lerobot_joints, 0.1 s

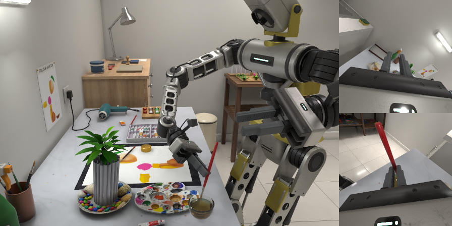R joints 72 8 -105 65 -21 40 52, 429 160 130, -23 88 -42, 77 43 47, 8. L joints 109 101 -111 117 -102 5 -144, 497 396 386, 96 -28 -10, -20 -86 47, 22. Torso joints 424. Base. Camera 812 762 572, -38 -86 -34, -91 40 0
{"right_j1.pos": 72.4, "right_j2.pos": 7.8, "right_j3.pos": -104.9, "right_j4.pos": 64.5, "right_j5.pos": -21.2, "right_j6.pos": 40.1, "right_j7.pos": 52.5, "right_grip.pos": 7, "left_j1.pos": 108.9, "left_j2.pos": 100.8, "left_j3.pos": -110.5, "left_j4.pos": 117.1, "left_j5.pos": -102.0, "left_j6.pos": 5.4, "left_j7.pos": -143.6, "left_grip.pos": 20, "t1.pos": 423.9, "forward.pos": 0.0, "left.pos": 0.0, "turn_left.pos": 0.0}

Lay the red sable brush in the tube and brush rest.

{"right_j1.pos": 72.4, "right_j2.pos": 8.0, "right_j3.pos": -104.9, "right_j4.pos": 64.7, "right_j5.pos": -21.2, "right_j6.pos": 40.2, "right_j7.pos": 52.6, "right_grip.pos": 0, "left_j1.pos": 108.9, "left_j2.pos": 100.9, "left_j3.pos": -110.5, "left_j4.pos": 117.1, "left_j5.pos": -102.0, "left_j6.pos": 5.4, "left_j7.pos": -143.6, "left_grip.pos": 20, "t1.pos": 423.9, "forward.pos": 0.0, "left.pos": 0.0, "turn_left.pos": 0.0}
